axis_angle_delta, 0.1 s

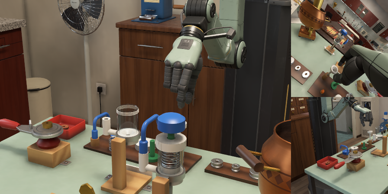R 467 152 190, 13 3 -99, 91 38 14, 21, tips 19 28 149, 20 84 150, 8 52 89, -14 48 79. Camera 1268 853 563, -65 -69 -33, -73 69 0

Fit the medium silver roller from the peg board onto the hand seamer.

position: -1.9 4.6 -1.2; rotation: -0.11 0.47 0.87 7.4; gripper: 2.1; thumb: 0.0 0.0 0.0; index: 0.0 0.0 0.0; middle: 0.0 0.0 0.0; ring: 0.0 0.0 0.0
